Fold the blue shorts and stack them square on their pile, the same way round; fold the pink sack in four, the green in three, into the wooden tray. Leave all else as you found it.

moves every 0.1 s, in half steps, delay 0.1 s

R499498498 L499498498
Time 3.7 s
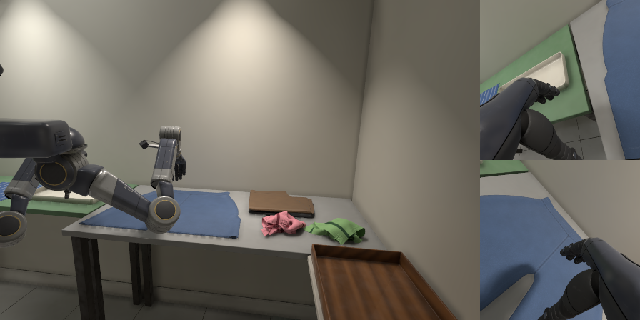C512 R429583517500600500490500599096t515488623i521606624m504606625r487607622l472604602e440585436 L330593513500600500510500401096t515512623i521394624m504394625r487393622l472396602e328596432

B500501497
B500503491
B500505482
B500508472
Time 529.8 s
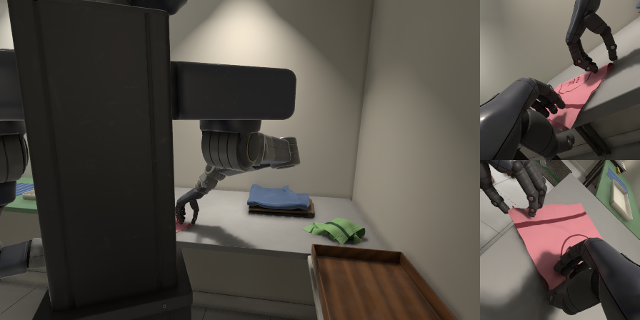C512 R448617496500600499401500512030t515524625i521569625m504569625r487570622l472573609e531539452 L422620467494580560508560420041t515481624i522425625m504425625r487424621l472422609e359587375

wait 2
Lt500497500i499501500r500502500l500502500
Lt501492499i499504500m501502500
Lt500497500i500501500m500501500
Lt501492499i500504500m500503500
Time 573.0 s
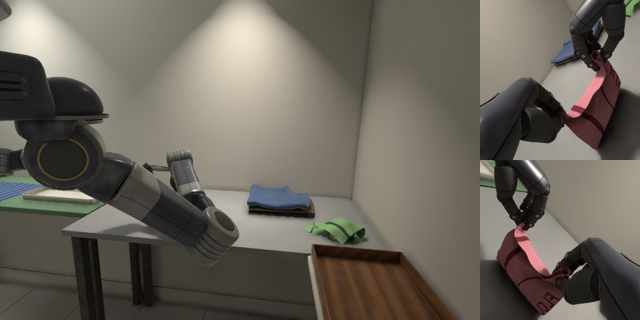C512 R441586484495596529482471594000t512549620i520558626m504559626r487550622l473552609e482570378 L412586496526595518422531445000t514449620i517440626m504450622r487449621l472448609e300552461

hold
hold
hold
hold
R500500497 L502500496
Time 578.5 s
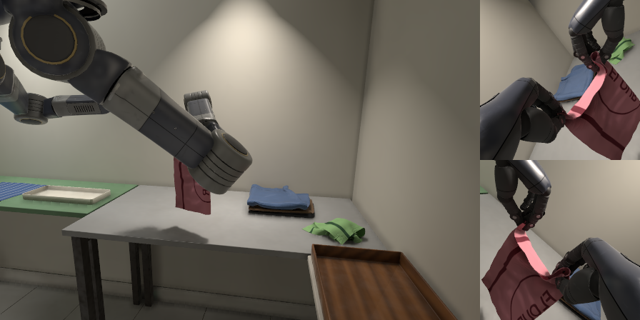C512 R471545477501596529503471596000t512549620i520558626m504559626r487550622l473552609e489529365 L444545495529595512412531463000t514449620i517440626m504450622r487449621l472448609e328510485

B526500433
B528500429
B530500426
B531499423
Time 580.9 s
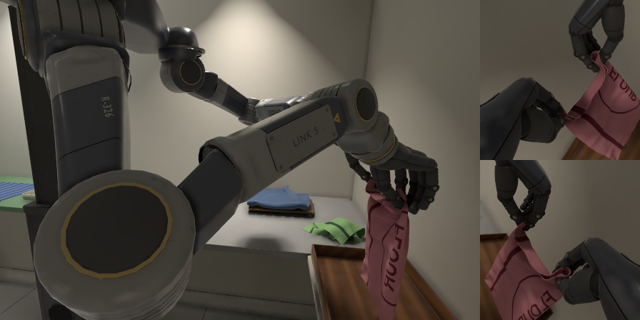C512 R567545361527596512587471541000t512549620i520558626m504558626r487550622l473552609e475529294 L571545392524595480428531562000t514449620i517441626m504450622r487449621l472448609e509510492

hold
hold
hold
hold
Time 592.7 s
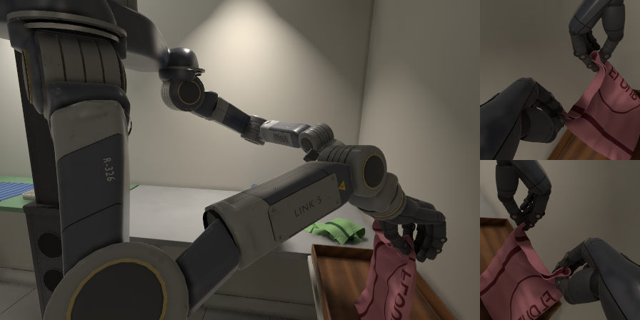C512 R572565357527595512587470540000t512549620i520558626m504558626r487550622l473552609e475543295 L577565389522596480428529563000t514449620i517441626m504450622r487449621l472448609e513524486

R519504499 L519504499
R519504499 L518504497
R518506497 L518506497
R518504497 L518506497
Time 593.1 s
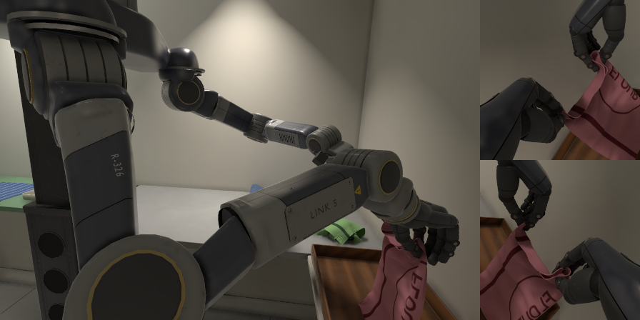C512 R577566356527596512587471540000t512549620i520558626m504558626r487550622l473552609e478542296 L581566388522596480428529563000t514449620i517441626m504450622r487449621l472448609e514523484

R518504497 L518506497
R518506497 L519506499
R518508497 L518506497
R518508497 L518506497
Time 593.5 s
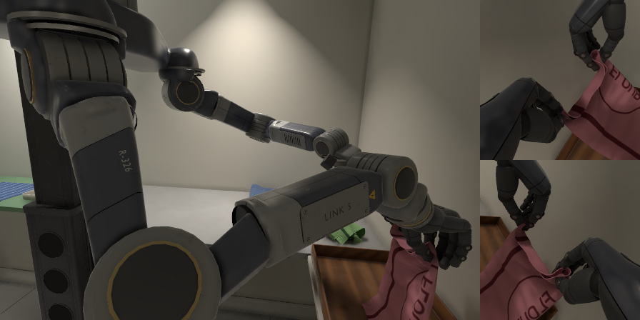C512 R581568356527596512587471540000t512549620i520558626m504558626r487550622l473552609e481541297 L586568387522596480428529563000t514449620i517441626m504450622r487449621l472448609e516523482

R518508497e514488502 L516508498
R516506498 L516508498
R513506498 L513508498
R510506497 L512506499
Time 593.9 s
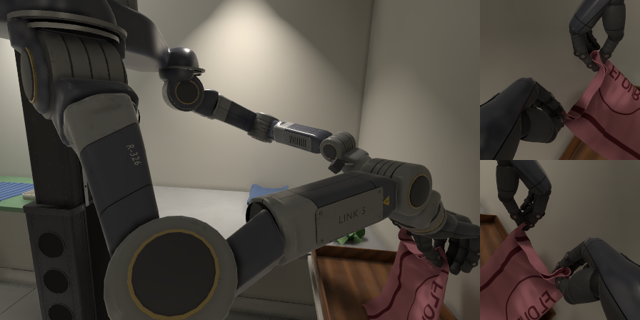C512 R586570355527596512587471540000t512549620i520558626m504558626r487550622l473552609e483539298 L590570387522596480428529563000t514449620i517441626m504450622r487449621l472448609e518522479

R507504500 L507502500
R504502499 L504502499
hold
R498498501
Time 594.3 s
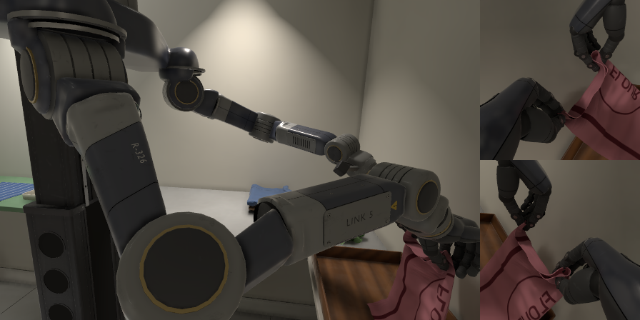C512 R587571355527596512587471540000t512549620i520558626m504558626r487550622l473552609e484539298 L592571386522596480428529563000t514449620i517441626m504450622r487449621l472448609e518522478

hold
hold
hold
hold
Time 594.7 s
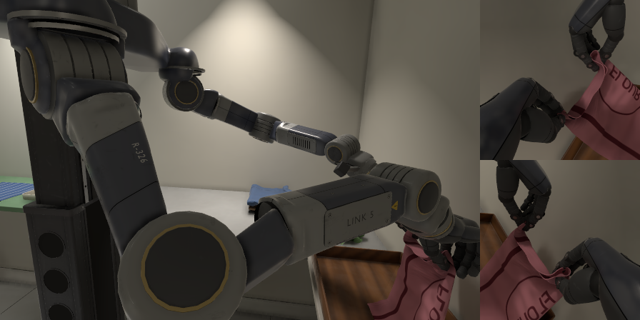C512 R587571355527596512587471540000t512549620i520558626m504558626r487550622l473552609e484539298 L592571386522596480428529563000t514449620i517441626m504450622r487449621l472448609e518522478

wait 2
L498498501
R502500499 L503498500
R506502498 L507500500
R512502499 L512502499
R516504498 L513504498e512488486
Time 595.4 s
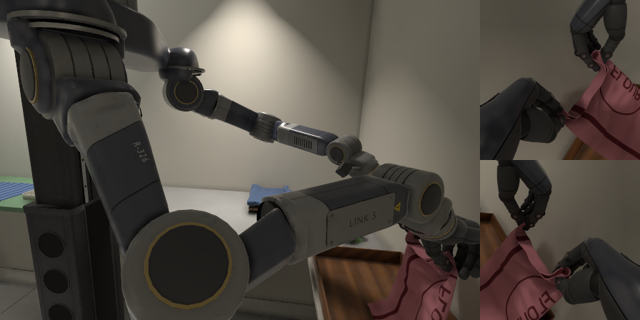C512 R589571355527596512587471540000t512549620i520558626m504558626r487550622l473552609e485538299 L594572386522596480428529563000t514449620i517441626m504450622r487449621l472448609e519522477

R518508497 L516506498502500499500e513488483
R518512497 L519510499
R515518497 L516518498
R513522498 L513522498
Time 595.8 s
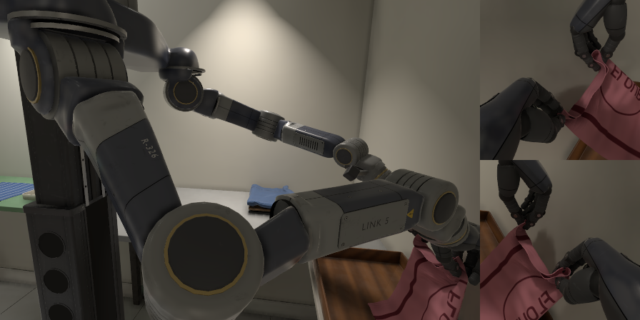C512 R593574354527596512587471540000t512549620i520558626m504558626r487550622l473552609e488537301 L598574386522596481428529563000t514449620i517441626m504450622r487449621l472448609e521521474

R510524497 L509524499
R509524499 L506526498
R504526499 L503528500
R500526500499502498500 L501526502
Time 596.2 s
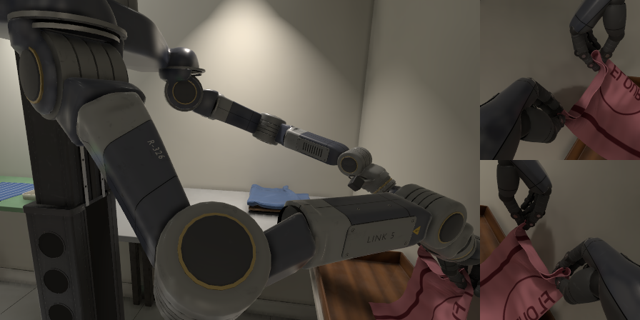C512 R596580354527596512587471540000t512549620i520558626m504558626r487550622l473552609e489539303 L601580386522596481428529563000t514449620i517441626m504450622r487449621l472448609e521523471

R498526501 L498526501499502498500
R498526501500500497500 L498526501
R497528500 L497526500499500498500
R497528500 L496526501
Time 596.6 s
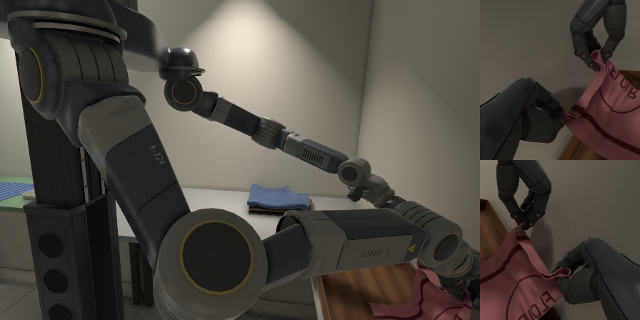C512 R596587354528595512587469539000t512549620i520558626m504558626r487550622l473552609e488541305 L601587386523595480429530563000t514449620i517441626m504450622r487449621l472448609e520527469

R496526501e502502506 L496526501e499510491
R496524501e501502504 L493528500e500508490
R493526500e499506506 L490526500e497510492
R488528501 L490524503e495514494
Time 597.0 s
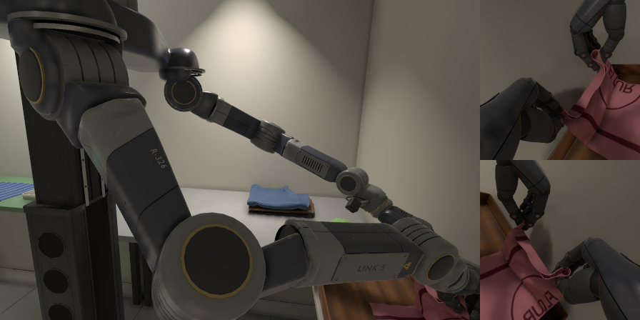C512 R596593354528595512587469539000t512549620i520558626m504558626r487550622l473552609e488543306 L600593386523595480429530563000t514449620i517441626m504450622r487449621l472448609e519529468

R488524501 L487524502e494514495
R488524501 L486524501e494512495
R487524502 L487524502e494512495
R485524503 L485524503e495512496
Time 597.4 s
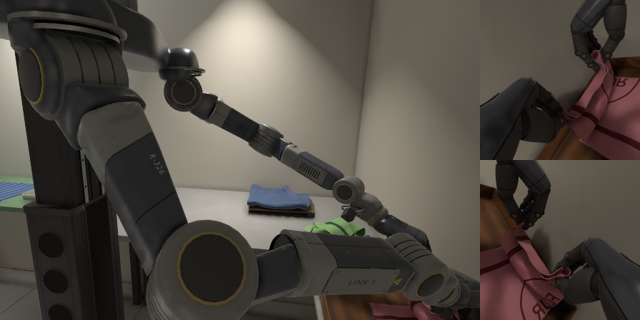C512 R593599354528595512587469539000t512549620i520558626m504558626r487550622l473552609e486545307 L598599386523595480429530563000t514449620i517441626m504450622r487449621l472448609e518532467

R484522502 L482522503
R482522503 L481520501
R482518503498500501500 L481516501501500502500
R485514503 L484514502
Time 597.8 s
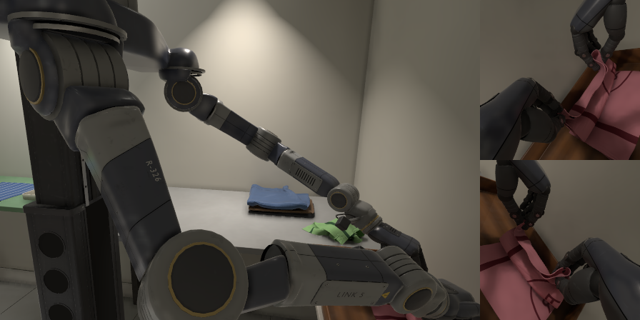C512 R590604354528595512587470540000t512549620i520558626m504558626r487550622l473552609e483548308 L595604386522595480429530563000t514449620i517441626m504450622r487449621l472448609e516535467

R490508503 L487510502
R491506501501500502500 L488506501
R493502500
hold
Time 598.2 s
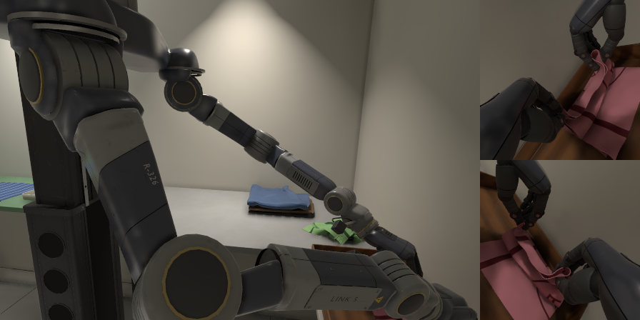C512 R589606355527596512587471539000t512549620i520558626m504558626r487550622l473552609e482548308 L594606387522596480428529563000t514449620i517441626m504450622r487449621l472448609e515537468

L496498501
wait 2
R496500501 L493500500
R494502502 L491502501
R494504502498500501500 L488504501501500502500
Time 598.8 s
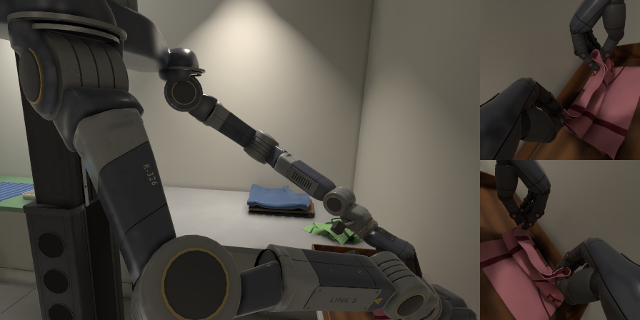C512 R588606355527596512587471540000t512549620i520558626m504558626r487550622l473552609e482549308 L593606387522596480428529563000t514449620i517441626m504450622r487449621l472448609e514537468

R493506500 L487504499
R491508501 L484508502503500500500
R490510503498502501500 L482510503
R488510501 L481512501501500502500
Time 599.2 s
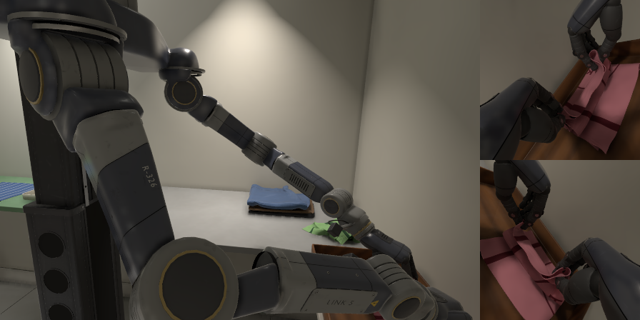C512 R587608355526596511588472539000t512549620i520558626m504558626r487550622l473552609e481550308 L591608387521596482428528564000t514449620i517441626m504450622r487449621l472448609e512540469

R488510501500500503500 L483512500502500503500
R488510501498500504500 L483512500
R488510501 L483512500501502502500
R488512501500500503500 L483512500502502503500
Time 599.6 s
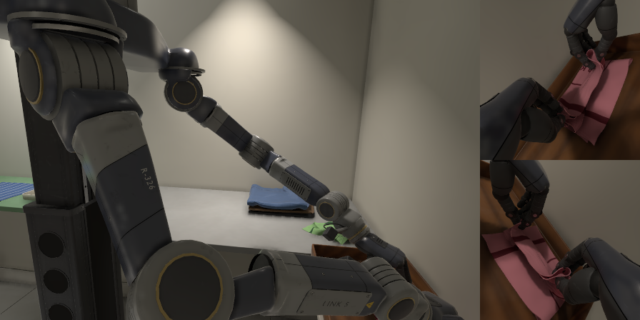C512 R585611355524597510588474540000t512549620i520558626m504558626r487550622l473552609e480551309 L587611387519597483428526564000t514449620i517441626m504450622r487449621l472448609e511542469

R490512500498500504500 L484512502504500502500
R490510500 L486512501504500502500
R490508500500500503500 L488510501502500503500
R493506500500500503500 L490506500
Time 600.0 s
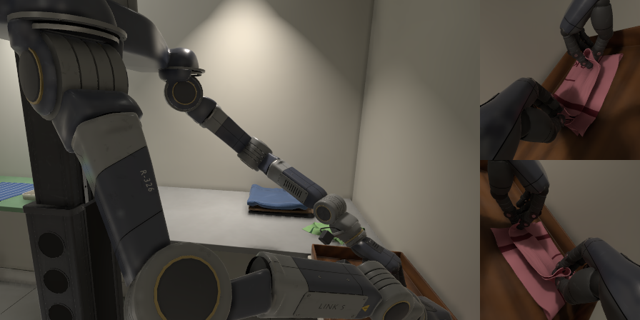C512 R583614355521597510589477540000t512549620i520558626m504558626r487550622l473552609e480551309 L585614387517597485428523565000t514449620i517440626m504450622r487449621l472448609e510543468

R494504499 L491504501
hold
L496500501
hold
hold
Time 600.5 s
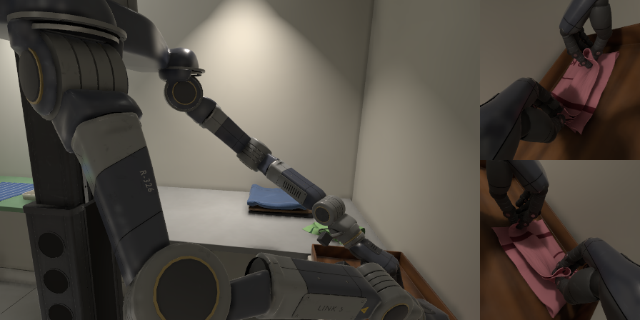C512 R583614355521597509589477540000t512549620i520558626m504558626r487550622l473552609e480551309 L584615387517597485427523565000t514449620i517440626m504450622r487449621l472448609e509544468

R494498499 L494500499
R492498499 L492500499
R489498498 L490500497
R489498498t507524487 L492500499t505478487
Rt506516492i500482493m501490495r500502500l499502500 Lt504485493i502520493m500501500r500499500l500498500
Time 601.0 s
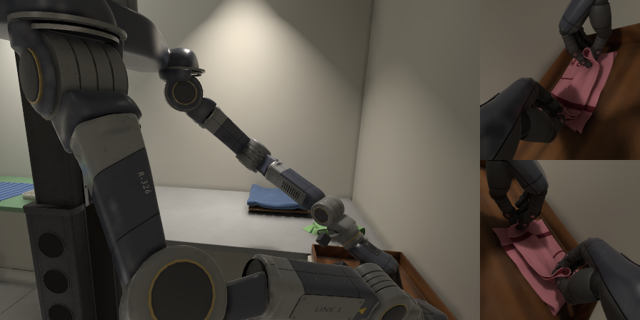C512 R581614354521597509589477540000t512549620i520558626m504558626r487550622l473552609e478552309 L583615387517597485427523565000t514449620i517440626m504450622r487449621l472448609e508545468

Rt504499501i500492497m500496498r500507500l500505500 L496498501t502503501i503510497m500495502r500494500l500494500
Rt502487504i500499499m500500499r500508500l500507500 Lt501515504i503502499m500491503r500492500l501494500
Rt502485505i499500499m500501499r500507500l501506500 Lt500517505i502501499m500491503r500493500l500494500
Rt502486503i499501499m500502499l500505500 Lt500516504i501501499m500492503l500496500
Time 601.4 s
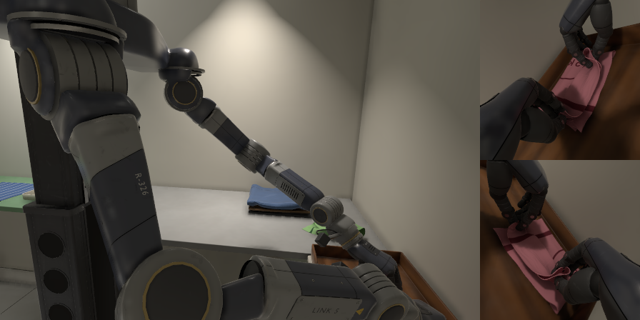C512 R581614354521597509589477540001t514542623i521557625m504557626r487557622l473558609e478552309 L583615387517597485427522565000t515457622i521441626m504445624r487443621l473442609e508545468

Rt501494501i500502500m500501500 Lt500507501m500497501
Rt500499500 Lt500501500
Rt500499500i500503500m500502500r500503500l500503500 Lt500501500i500497500m500499500r500498500l500497500
Lm500499500
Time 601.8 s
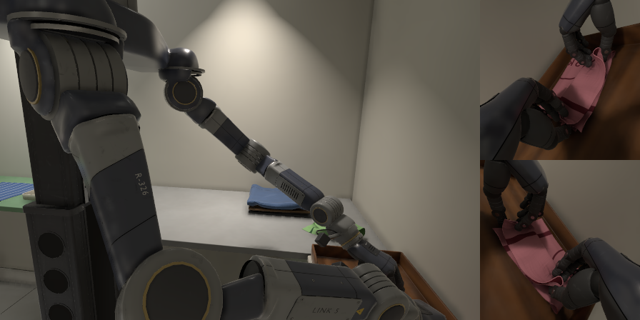C512 R581614354521597509589477540011t515533625i521559625m504559625r487559622l473562609e478552309 L583615387517597485427522565011t515467625i522441625m504440626r487440621l472439609e508545468

Rr500502500 Lt500501500r500498500
hold
hold
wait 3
R494498499497500502500 L494498502502500503500
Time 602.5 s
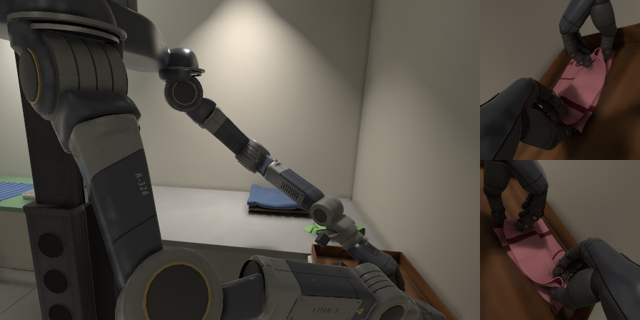C512 R581614354521597509589477540014t515532625i521562625m504561625r487562622l473564609e478552309 L583615387517597485428522565014t515468625i521438625m504439626r487438621l472436609e508545468

R490498500496500505500 L491498504504500505500
R487498499498500507500 L488498507504500505500
R483498500498500507500m500501500 L485498511506498505500m500499500
R478496501495500511500 L482498513508500507500
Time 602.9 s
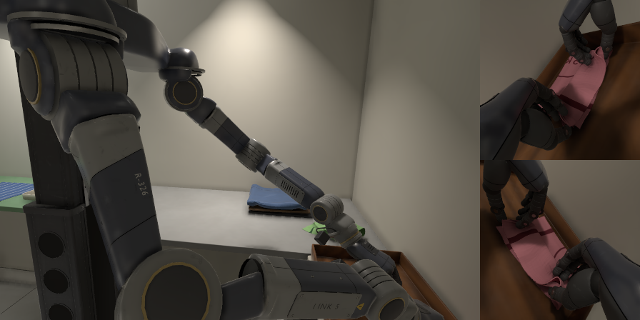C512 R579614354516598507590482540014t515532625i521562625m504561625r487562622l473564609e477552308 L581615388513599489426517565014t515468625i521438625m504439626r487438621l472436609e508545470

R477496502495500511500 L478498514507500510500
R477496502496500508500 L479496515506500508500e504488512
R474498502496500508500 L477496517505500506500r500499500l500499500
R471496501498500507500 L476496518506500505500
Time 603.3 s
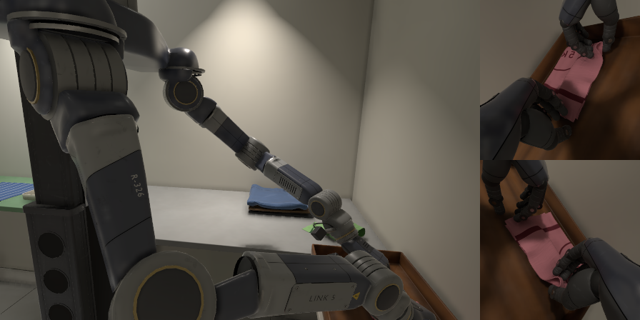C512 R573614354509600504591490541015t515532625i521562625m504562625r487562622l473564609e476552307 L576615392507600493426510566015t515468625i521438625m504438626r487438621l472436609e508543473

R470496502498500507500e490502493 L476498518505500504500
R470496502e490502493 L476496518502500503500
R474496502498500504500t500499500i500501500r500501500l500501500 L476496518502500503500t500501500i500499500
R477494502 L479494515502500503500
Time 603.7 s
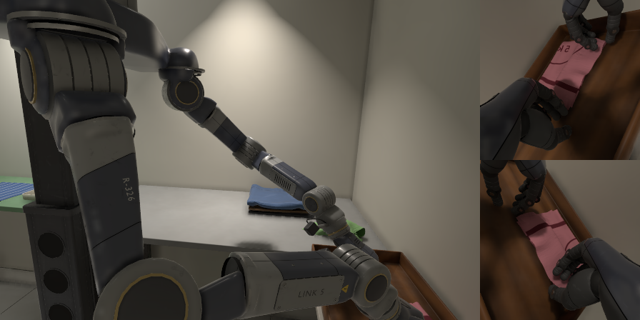C512 R567613354506600502591494541015t515532625i521562625m504562625r487562622l473564609e472553306 L571614396505600496425506566015t515468625i521438625m504438626r487437621l472435609e505544477

R480494503m500501500 L485494513m500499500
R484492502 L488492511
R485490503r500501500 L487490509r500499500l500499500
R487486502 L489486508
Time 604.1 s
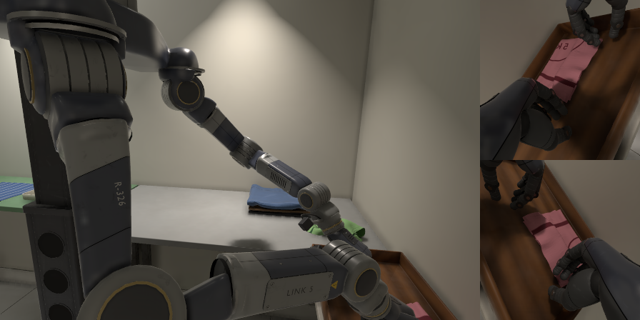C512 R564612355505600502591495541017t515531625i521563625m504563625r487563622l473565609e469555305 L568613398504600497425505566017t515469625i521437625m504437626r487437621l472435609e502544480

R488482501t500499500i500501500l500501500 L489482508t500501500i500499500
R490478503 L490478507
R490476503m500501500 L491476509m500499500
R490472503 L492472506499500498500
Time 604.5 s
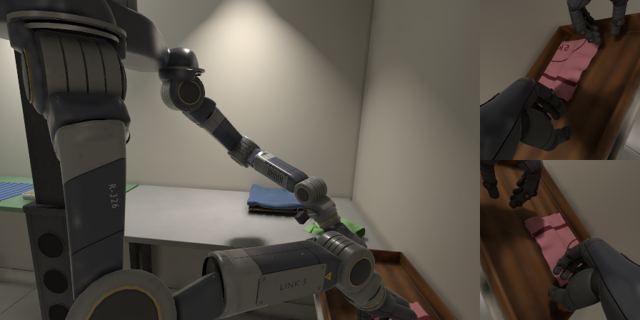C512 R562607355505600502591495541018t515530625i521563625m504563625r487564622l473566609e467555305 L566608400504600496425505566018t515470625i522437625m504437626r487436621l472434609e501544483

R491468501500500497500t500499500r500501500 L492470506498500497500r500499500l500499500e499490516
R491466501502500496500 L494468505
R492466503502500496500 L494466505499500498500
R495468504 L495468504498500497500
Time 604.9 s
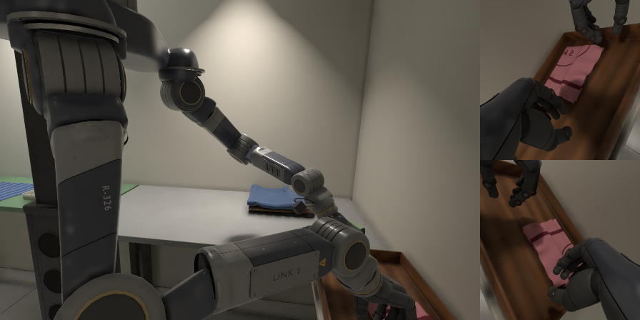C512 R560601356507600503591492541019t515529625i521563625m504564625r487565622l472566609e465555304 L565602401506600495425507566018t515470625i522437625m504436626r487435621l472433609e500542486

R497474502500500497500i500501500l500501500 L497472502t500501500i499499500
R498480501e501492492 L498478501497500500500
R497484500502500499500e504492492 L497486500497500500500
R498490501502500499500 L497492500499500498500
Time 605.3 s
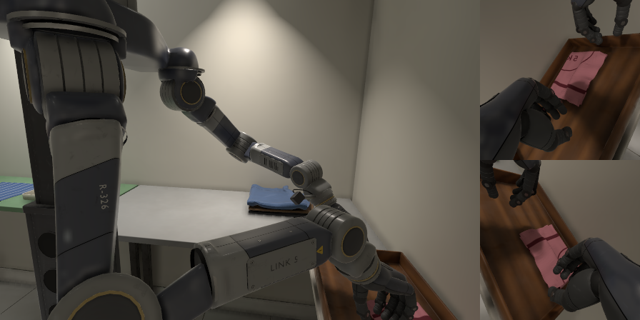C512 R560596356509600504591490540020t515529625i521564625m504564625r487565622l472567609e466554302 L565597401507600493426510566020t515471625i521436625m504436626r487435621l472433609e499541488

hold
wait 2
R497496500 L497496500
R497484500e502484499 L497484500e503482498
R497466500e502466499 L500466500e503464498
